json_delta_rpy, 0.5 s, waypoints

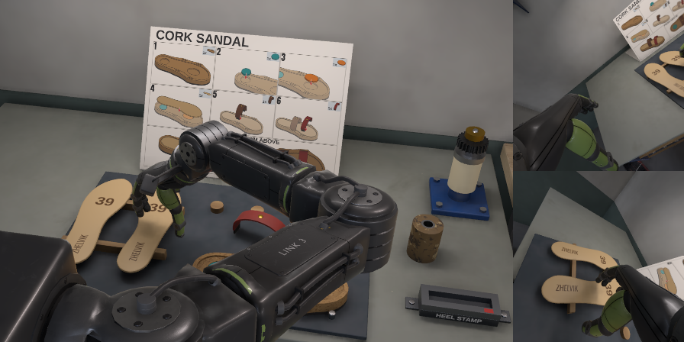R 530 -63 71, 1 0 -100, 51 86 1, 76, tips 15 1 124, 24 92 126, 7 93 125, -10 40 66, -21 39 59. L 409 341 268, 0 0 -100, -100 0 0, 96, tips 15 12 123, 21 -106 124, 4 -106 125, -13 -107 122, -28 -104 102. Base. Camera -274 -358 790, 80 12 -59, 16 -99 1

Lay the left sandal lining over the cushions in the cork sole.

{"right": {"position": {"x": 35.8, "y": 142.6, "z": 0.1}, "rotation": {"roll": -0.1, "pitch": 0.3, "yaw": 32.7}, "thumb": {"thumb_x": 0.1, "thumb_y": 0.1, "thumb_z": 0.0}, "index": {"index_x": 0.0, "index_y": 0.2, "index_z": 0.0}, "middle": {"middle_x": 0.0, "middle_y": 0.2, "middle_z": 0.0}, "ring": {"ring_x": 0.0, "ring_y": 0.0, "ring_z": 0.1}, "little": {"little_x": 0.2, "little_y": 0.0, "little_z": 0.1}}, "left": {"position": {"x": -0.2, "y": 0.1, "z": 0.0}, "rotation": {"roll": -0.1, "pitch": 0.0, "yaw": 0.0}}, "base": {"forward": 0.0, "left": -0.1, "turn_left": 0.0}}
